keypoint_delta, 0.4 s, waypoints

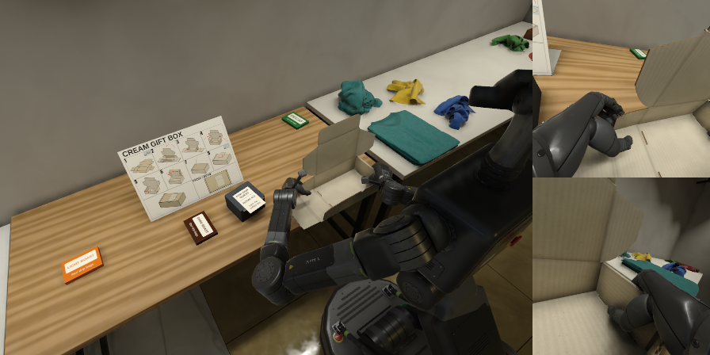R 407 923 891, -20 80 56, 34 -48 81, 2, tips 25 30 123, 20 52 126, 4 43 123, -13 48 122, -27 49 109. L 118 890 788, 68 66 32, 51 -11 -86, 36, tips 15 -21 124, 21 -72 125, 4 -73 126, -12 -73 122, -27 -75 109. Base. Camera 943, -3 72 69, 100 4 0

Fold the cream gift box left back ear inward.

R499512499504497505501501497t491505499i500490497m500500500r500499500l500500500 L530497471497501508498501498t500500500i500501500r500500500l500500500 B500500500
